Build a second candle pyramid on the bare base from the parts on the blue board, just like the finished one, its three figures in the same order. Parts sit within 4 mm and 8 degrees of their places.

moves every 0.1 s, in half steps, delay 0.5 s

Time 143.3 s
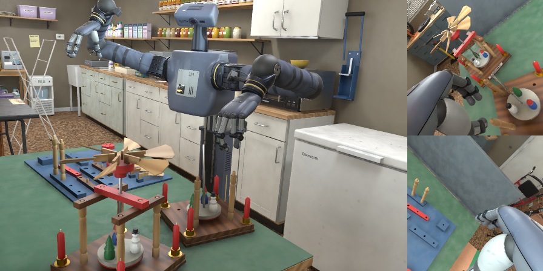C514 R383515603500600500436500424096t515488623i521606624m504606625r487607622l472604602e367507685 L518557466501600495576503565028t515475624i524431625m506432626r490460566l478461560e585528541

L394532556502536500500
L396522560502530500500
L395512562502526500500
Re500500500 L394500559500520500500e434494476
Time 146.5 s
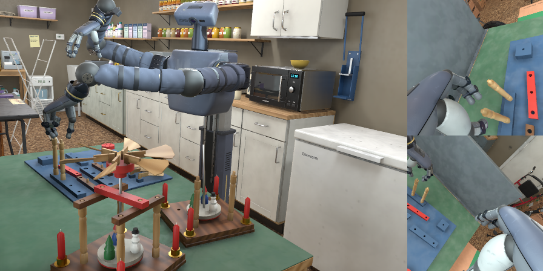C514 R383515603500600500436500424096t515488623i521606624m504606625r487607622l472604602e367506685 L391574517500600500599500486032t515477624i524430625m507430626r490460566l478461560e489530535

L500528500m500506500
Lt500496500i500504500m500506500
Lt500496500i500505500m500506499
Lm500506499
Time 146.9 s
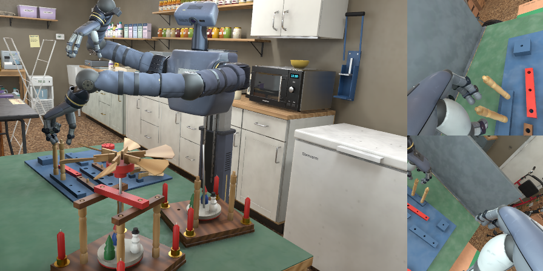C514 R383515603500600500436500424096t515488623i521606624m504606625r487607622l472604602e367506685 L391582517500600500599500486032t515477624i524430625m507430626r490460566l478461560e489534535

Lt500497500i500505500m500505500
Lt500497500i500505500m500504500
Lt500496500i500505500m500504500
Lt500496500i500505500m500505500
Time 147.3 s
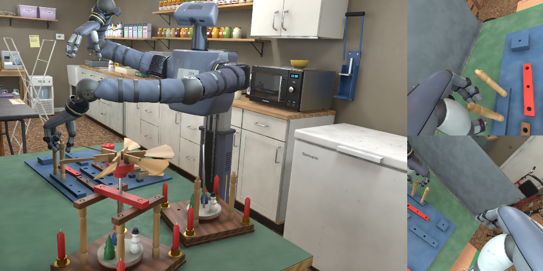C514 R383515603500600500436500424096t515488623i521606624m504606625r487607622l472604602e367506685 L390586517500600500599500486021t515472624i524434625m507437625r490460566l478461560e489536535

Lt500496500i500505500m500505500
Lt500501500m500499500
Lt500495499i499501499m500501499r500500499
Lt501490497i499502498m499503498r500500497l501500497
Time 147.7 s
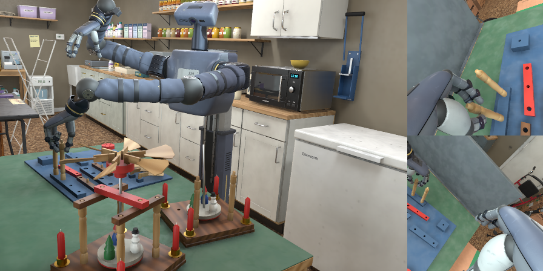C514 R383515603500600500436500424096t515488623i521606624m504606625r487607622l472604602e367506685 L390586517500600500599500486012t515469624i524441625m507443625r490460566l478461560e489536535

Lt501492498i499501499m499503499
L502498500t501493498i500503499m500504498r500500497
L502488500i499504499r500500497l500500498
L502472500i499505499m500503499r500500497l500500498
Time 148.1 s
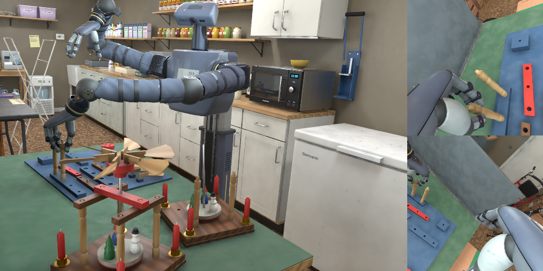C514 R383515603500600500436500424096t515488623i521606624m504606625r487607622l472604602e367506685 L390586517500600500599500486010t515469625i524444626m507444625r490460566l478461560e489536535

L504452499l500500498
L515436497
L543424491r500499498l500499498e547458473
L572420480e575456465
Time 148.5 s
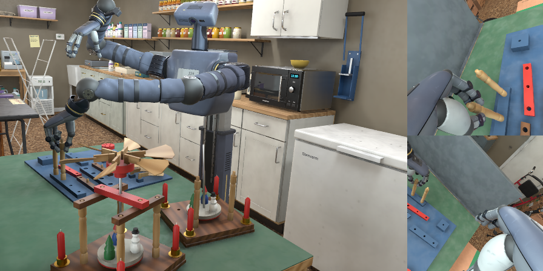C514 R383515603500600500436500424096t515488623i521606624m504606625r487607622l472604602e367506685 L391585517500600500599500486008t515467624i524442625m507445625r490460562l479460556e490536535

L596426471502502500500t501493498
L609436468t501492498i499505498m500504498r500499499l500499499
L614448465r500499498l500499498
L614458463e600486482
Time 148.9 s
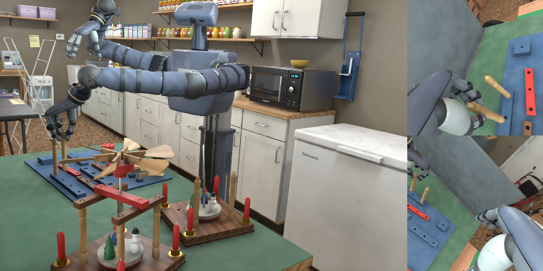C514 R383515603500600500436500424096t515488623i521606624m504606625r487607622l472604602e367506685 L395572516500600499599500486008t515467624i524443626m506445625r490460560l479460554e495529532

L618468461502502500500r499499498e602490489
L622474462502504500500
L622480462
L624488463500504498500
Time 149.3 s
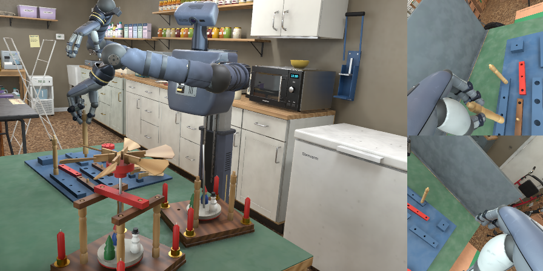C514 R383515603500600500436500423096t515488623i521606624m504606625r487607622l472604602e367506685 L418557509499600500599501486007t515467624i524443626m506445625r490459558l478459553e516524524

L623498458e587502512
L618506453502504498500
L612520444502504498500
L603538436500504500500
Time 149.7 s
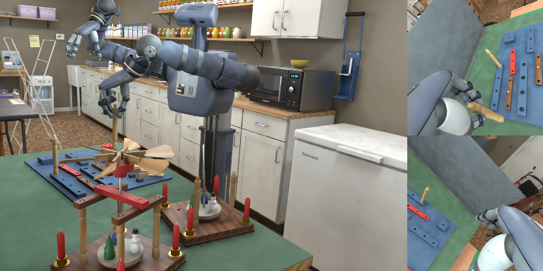C514 R383515603500600500436500424096t515488623i521606624m504606625r487607622l472604602e367507685 L444551500498600500599501484007t515467624i524443625m506445625r490458556l478458551e538523523

L592554431500506500500
L577570432
L554584448500504498500e502518500
L534588464
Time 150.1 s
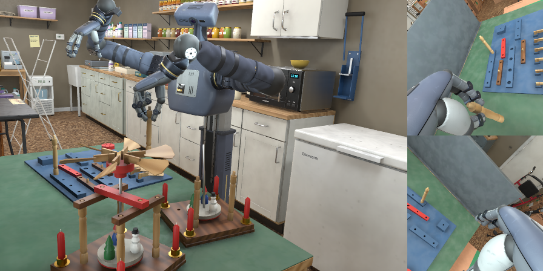C514 R383515603500600500436500424096t515488623i521606624m504606625r487607622l472604602e367506685 L470553490499600500598501481007t515467624i524443625m506445625r490458556l478458551e555525526

L518572481
L505550495
L500524500
hold
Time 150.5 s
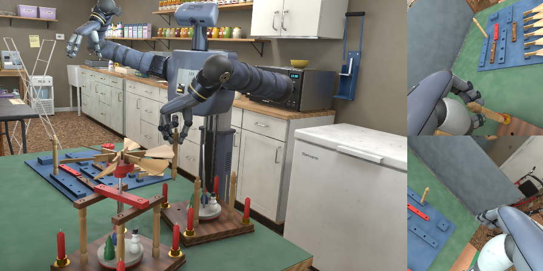C514 R383515603500600500436500424096t515488623i521606624m504606625r487607622l472604602e367506685 L487568476499600501598501478007t515467624i524443625m506445625r490458556l478458551e559530527

hold
hold
hold
hold
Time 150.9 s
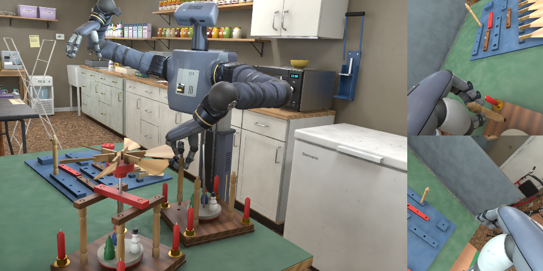C514 R383515603500600500436500424096t515488623i521606624m504606625r487607622l472604602e367506685 L489579473499600501597501477007t515467624i524443625m506445625r490458556l478458551e559534527

L500500500502500500500
L498502498
L498506498502500500500
L500510498
L500510500
L500510500i499506498m500503499r500499499
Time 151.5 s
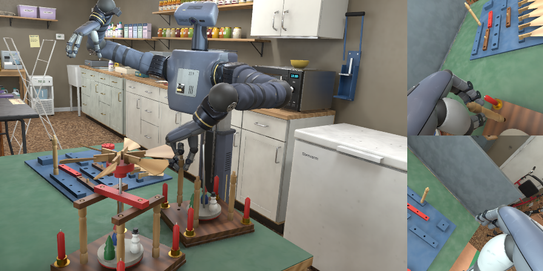C514 R383515603500600500436500424096t515488623i521606624m504606625r487607622l472604602e367506685 L489579473499600501597501478007t515467624i524443625m506445625r490458556l478458551e559534527

L500510500
L500510500
L500508500
L500508500
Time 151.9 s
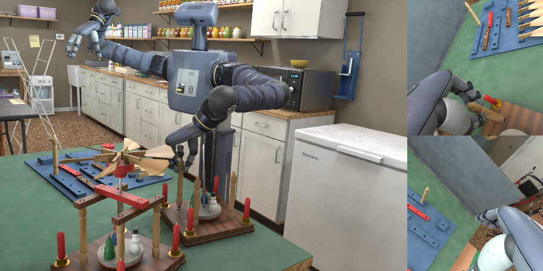C514 R383515603500600500436500424096t515488623i521606624m504606625r487607622l472604602e367506685 L489581473499600502597501478007t515467624i524443625m506445625r490458556l478458551e558535527

L500508502
L500508502
L502506500
hold
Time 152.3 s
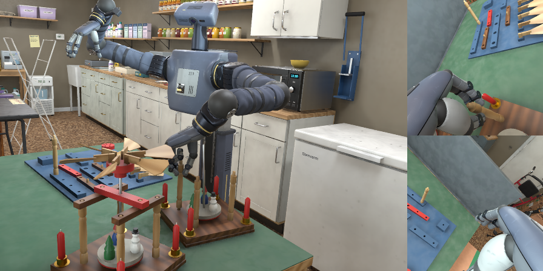C514 R383515603500600500436500424096t515488623i521606624m504606625r487607622l472604602e367506685 L489583473499600502597501478007t515467624i524443625m506445625r490457556l478458551e558536527

hold
L500500500t500496499i499503499m500501499
Lt500499500i500501500m500501500
Lt500502500i500498500m500498500
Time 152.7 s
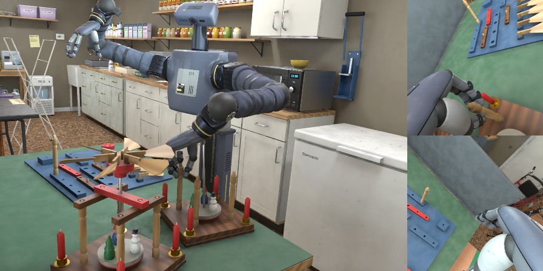C514 R383515603500600500436500424096t515488623i521606624m504606625r487607622l472604602e367506685 L489585473499600502597501478007t515467624i524443625m506445625r490457556l478458551e558536527

Lt500503500i500497500m500497500
Lt500504500i500496500m500496500
Lt500507500i500491500m500489500r500501502l500501502
Lm500489500r500503503l500501504
Lt500503500r500502506l500501503
Lr500501504l501501505
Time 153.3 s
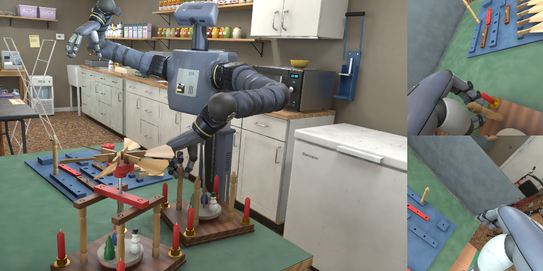C514 R383515603500600500436500424096t515488623i521606624m504606625r487607622l472604602e367506685 L489585473499600502597501478010t515468624i524442626m506444625r490457556l478458551e558536527

hold
L500490500r500499504l501501504
L500472500
L500454500r500500502
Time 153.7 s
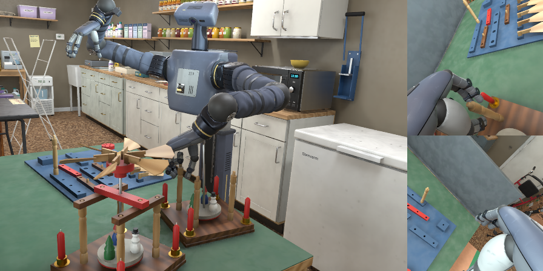C514 R383515603500600500436500424096t515488623i521606624m504606625r487607622l472604602e367506685 L489585473499600502597501478026t515475624i524433626m506433625r490459558l478459554e558536527

L500440500r500500502
L491432504i499499500
L475428511500498500500r500501501e493470496
L450432524500496500500t500501500i500499500m500499500e485470493
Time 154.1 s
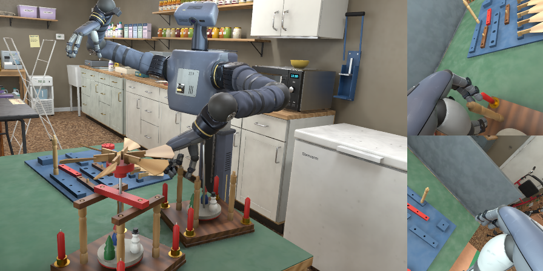C514 R383515603500600500436500424096t515488623i521606624m504606625r487607622l472604602e367506685 L489584473499600502597501478028t515475624i524432626m506432625r490459563l479461558e558535527

L422438539500494500500i500499500e473476490
L402450549500494498500t500502500i500499500e463484490
L390462555500494500500i500499500m500499500e457484491
L388474556500492500500i500499500
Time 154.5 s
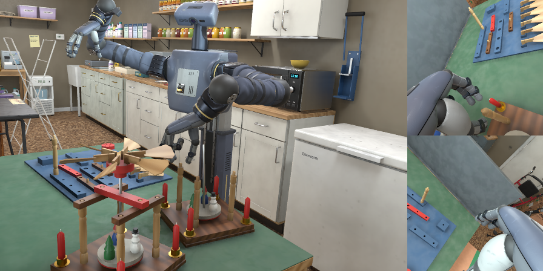C514 R383515603500600500436500424096t515488623i521606624m504606625r487607622l472604602e367506685 L488570474499600502598502478028t515475624i524432626m506432625r490459566l479461559e557530526

L388484556500492500500
L388494556500492502500
L388500558498492500500e435490497
L388500558498492500500e427482499
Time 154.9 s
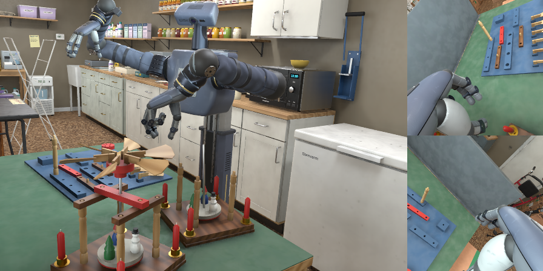C514 R383515603500600500436500424096t515488623i521606624m504606625r487607622l472604602e367506685 L470557483499600502598501482030t515476624i524431626m507431625r490460566l479461559e549526524

L386496558500492502500
L386496556500492502500
L388498556498492500500
L388504556498492500500e406486521
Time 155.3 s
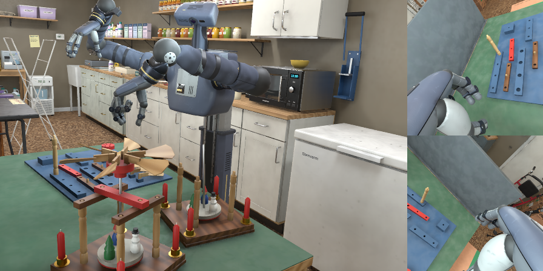C514 R383515603500600500436500424096t515488623i521606624m504606625r487607622l472604602e367507685 L445555495500600501599501488031t514477624i524430626m507430625r490460566l479461559e535524523

L388512558500492500500e404490529
L390524557500492502500e403498535
L393538553498492502500
L407550546498494502500
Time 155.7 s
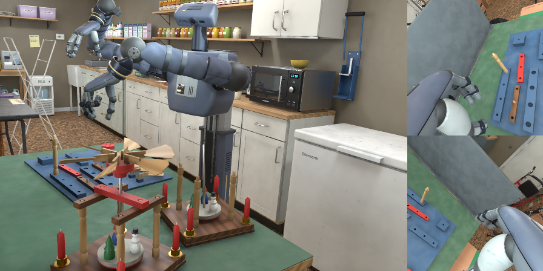C514 R383515603500600500436500424096t515488623i521606624m504606625r487607622l472604602e367507685 L419554508500600501600500494031t514477624i524430626m507430625r490460566l479461559e515521525

L425562537500496500500
L452564523500496500500
L480554510
L496536501
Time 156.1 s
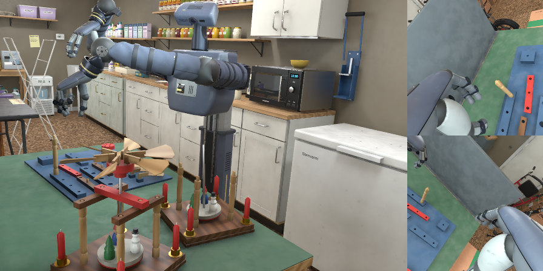C514 R383515603500600500436500424096t515488623i521606624m504606625r487607622l472604602e367506685 L395558521500600501600500500031t514477624i524430626m507430625r490460566l479461559e493521533

L502516498
hold
hold
hold
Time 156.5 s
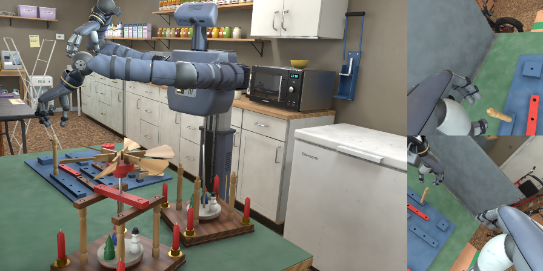C514 R383515603500600500436500424096t515488623i521606624m504606625r487607622l472604602e367506685 L380571528501600501600499503031t515477624i524430626m507430625r490460566l479461559e482527540

L500522500
L500544498e502514500
L500554498e500520502
L500548500t500495500i500505500m500504500
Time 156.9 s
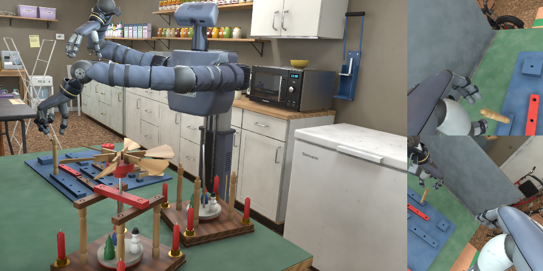C514 R383515603500600500436500423096t515488623i521606624m504606625r487607622l472604602e367506685 L380574528500600500600500504031t515477624i524430626m507430625r490460566l479461559e483528539

L500528502i500506500m500505500
L500508500t500495500i500506500m500505500
Lt500495500i500506500m500505500
Lt500496500i500506500m500505500
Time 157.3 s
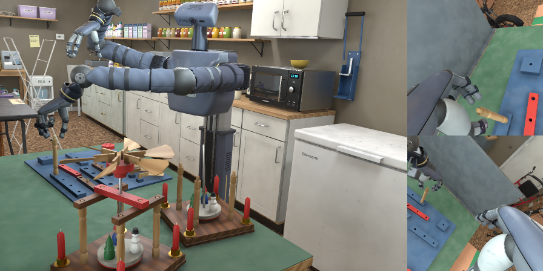C514 R383515603500600500436500424096t515488623i521606624m504606625r487607622l472604602e367506685 L380580528500600500600500504031t515477624i524430626m507430625r490460566l479461559e482531540

Lt500496500i500506500m500505500
Lt500495500i500506500m500505500
Lt500495500i500506500m500505500
Lt500497500i500507500m500505500
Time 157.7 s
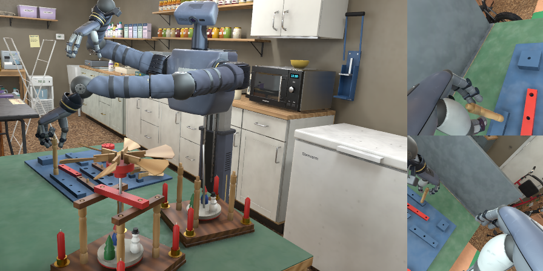C514 R383515603500600500436500424096t515488623i521606624m504606625r487607622l472604602e367506686 L380586528500600500600500504021t515472624i524436626m507435625r490460566l479461559e482533540

Lt501497499i499503499m500501499
Lt501492497i499503498m500502498r500499499l500500499
Lt502488496i499503497m499503497r500500497l501500497
L502498500t501492498i499503498m500502499
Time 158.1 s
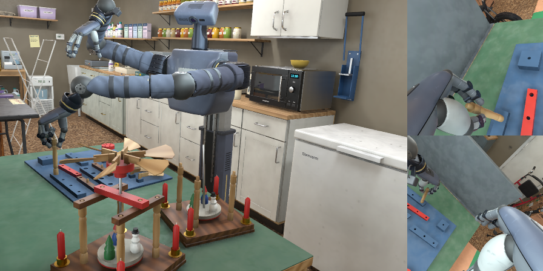C514 R383515603500600500436500424096t515488623i521606624m504606625r487607622l472604602e367506686 L380586528500600500600500504010t515467625i524442626m507441626r490460566l479461559e482533540

L502488500t500494499m500503499r500500497
L500474500t500495499r500500497l500500498
L504456499l500500498
L513442497
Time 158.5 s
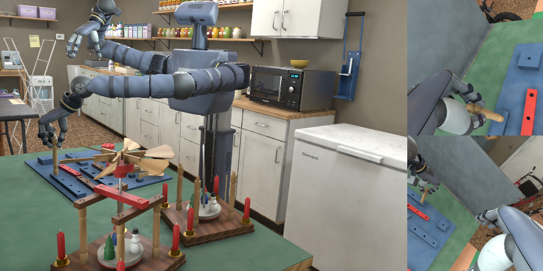C514 R383515603500600500436500424096t515488623i521606624m504606625r487607622l472604602e367506685 L380586528500600500600500504008t515466624i524444626m507442625r490460565l479461559e482533540

L539434488r500499498l500499498
L568432479500498502500
L592438470e594466450
L607450465t500493498i499504499m499504499r500499499l500499499e606470455
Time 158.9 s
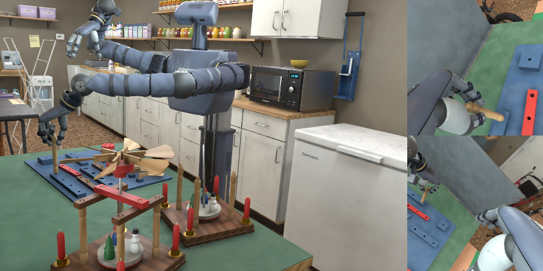C514 R383515603500600500436500424096t515488623i521606624m504606625r487607622l472604602e367506685 L380582528500600500600500504008t515465624i524444625m507441625r490460561l479461555e483531539

L614462465500498498500t501492498r500499498e612482462
L616470465t501492497m500505498l500499499e612490470
L618480465502498498500l500499499e615496479
L620488464r499499498l500499499e615502487
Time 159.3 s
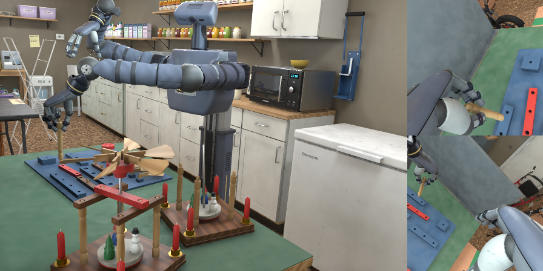C514 R383515603500600500436500424096t515488623i521606624m504606625r487607622l472604602e367506685 L391567525499600500600501505008t515465624i524444625m507441625r490459559l479460553e497523531

L620494462502498498500t500492498i499505498m500504498e609508494
L620498462e607506504
L620500462500498500500
L618498463
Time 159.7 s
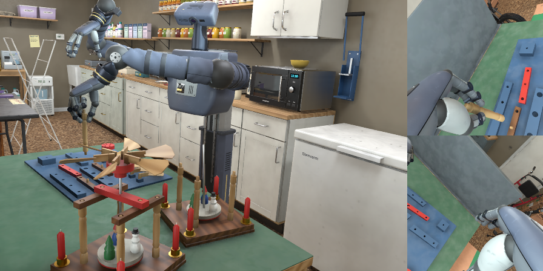C514 R383515603500600500436500423096t515488623i521606624m504606625r487607622l472604602e367506685 L416559517499600499600501506007t515465624i524444626m506442625r490458558l478459552e522521524

L618496463500498498500
L620500464
L620502462502498500500e589508535
L618508463502498500500e580506537
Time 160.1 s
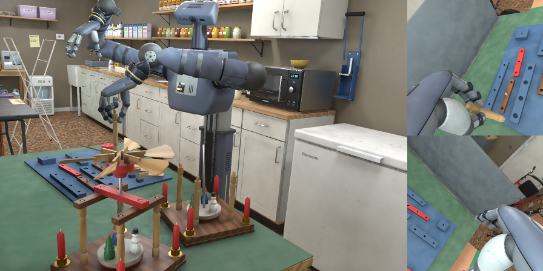C514 R383515603500600500436500424096t515488623i521606624m504606625r487607622l472604602e367507685 L442558508499600500600501508007t515466624i524445625m507442625r490458556l478458551e547522524

L616516463e571506539
L614526465500498498500
L612536464
L605546467500498500500
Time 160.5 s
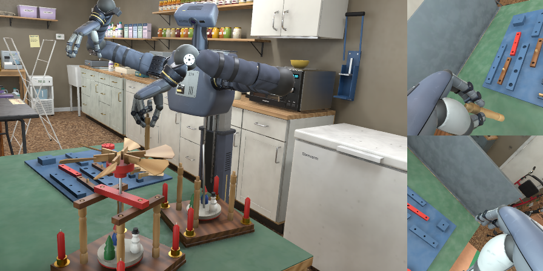C514 R383515603500600500436500423096t515488623i521606624m504606625r487607622l472604602e367506685 L468558500499600499600501509007t515466624i524445625m507442625r489458556l478458551e567525530

L587558473500498500500
L565564481
L535558489
L511544494
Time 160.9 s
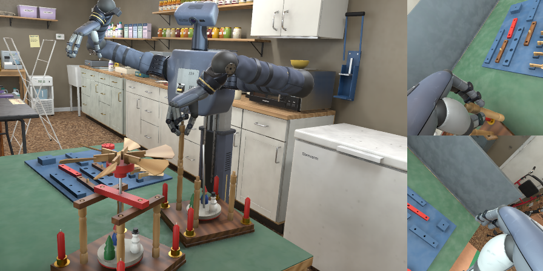C514 R383515603500600500436500424096t515488623i521606624m504606625r487607622l472604602e367506685 L494562492499600500599501511007t515466624i524445625m507442625r489458556l478458551e583527539

L500524500i499503499r500499499
hold
hold
hold
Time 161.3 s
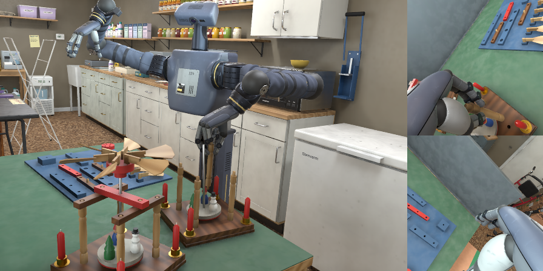C514 R383515603500600500436500424096t515488623i521606624m504606625r487607622l472604602e367506685 L512575486499600500599501512007t515466624i524445625m507442625r489458556l478458551e589528545

hold
hold
L498500500
hold
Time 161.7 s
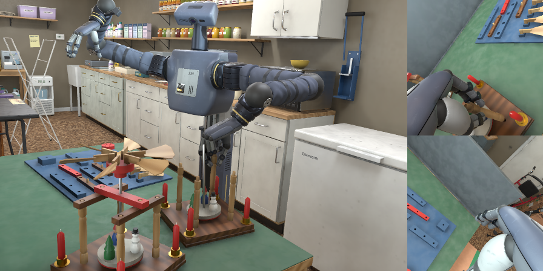C514 R383515603500600500436500424096t515488623i521606624m504606625r487607622l472604602e367506685 L512580486499600500599501512007t515465624i524444625m507442625r490457556l478458551e589529545

hold
hold
L500500502
L500502502496500499500
L500504502
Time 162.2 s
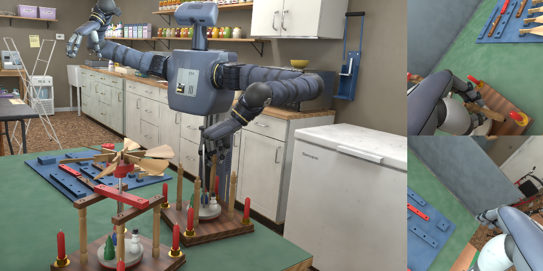C514 R383515603500600500436500424096t515488623i521606624m504606625r487607622l472604602e367506685 L512580486499600500599501512007t515465624i524444625m507442625r490457556l478458551e589529545

L500506502498500500500
L500510500
L500510500
L500510500
L500510500
L500510500
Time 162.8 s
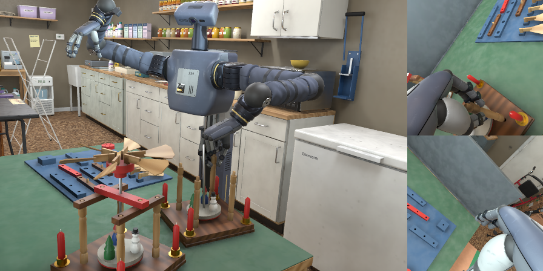C514 R383515603500600500436500424096t515488623i521606624m504606625r487607622l472604602e367506685 L512580486499600498599501512007t515465624i524444625m507442625r490457556l478458551e589529545

L500510500
L500510500
L500508500t499492497
L500506500
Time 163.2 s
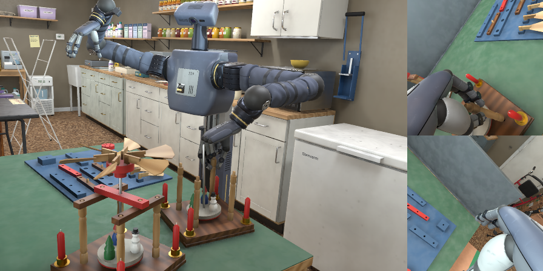C514 R383515603500600500436500424096t515488623i521606624m504606625r487607622l472604602e367506685 L512583486499600498599501511007t515465624i524444625m507442625r490457556l478458551e589529545

hold
hold
hold
L500502500t500496499i500502500m500502499
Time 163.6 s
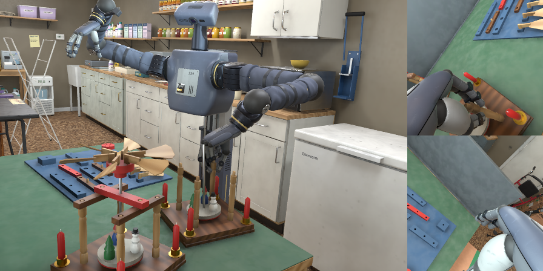C514 R383515603500600500436500424096t515488623i521606624m504606625r487607622l472604602e367506685 L512585486499600498599501512007t515465624i524444625m507442625r490457556l478458551e589529545

Lt500500501i500499500m500500501
Lt500502500i500498500m500498500
Lt500503500i500497500m500497500
Lt500503499i500496500m500496499
Lt500508500i500490500m500492500r500501502l500500501
Lt501506500i500490500r501504503l501503503
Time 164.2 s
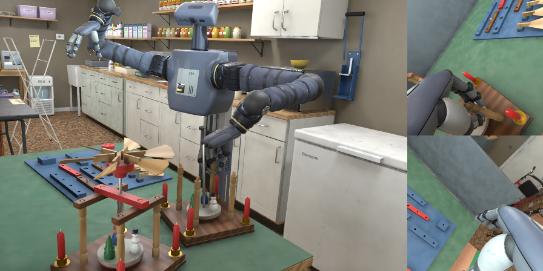C514 R383515603500600500436500424096t515488623i521606624m504606625r487607622l472604602e367506685 L512585486499600498599501512008t514466624i524444626m507441625r490457556l478458551e589529545

Lr500501505l500502503
Lr500501504l501502506
Lr500499505
L500490500r500501505
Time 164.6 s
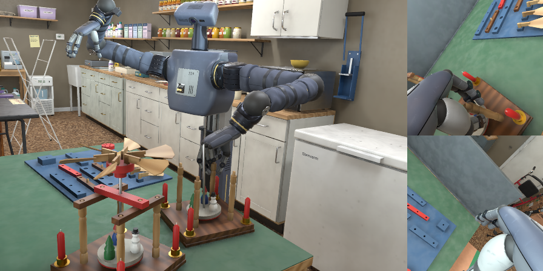C514 R383515603500600500436500424096t515488623i521606624m504606625r487607622l472604602e367506685 L512586486499600498599501512017t514470624i524439626m507437625r490457556l478458551e589529545

L500472500l500500502
L500454502r500500502
L502442502r500500501
L493436505500498500500r500500501l501500501
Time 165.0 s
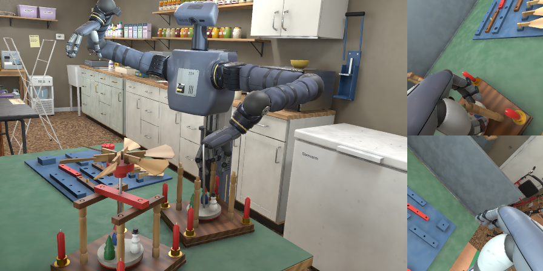C514 R383515603500600500436500424096t515488623i521606624m504606625r487607622l472604602e367506685 L512586486499600498599501512027t515474624i524432626m507432625r490459562l478461557e589529545

L476434509500496500500
L446440515500490498500i500501500
L414452523500484498500
Re500500498 L390468530502480500500t500499500m500501500e454490464
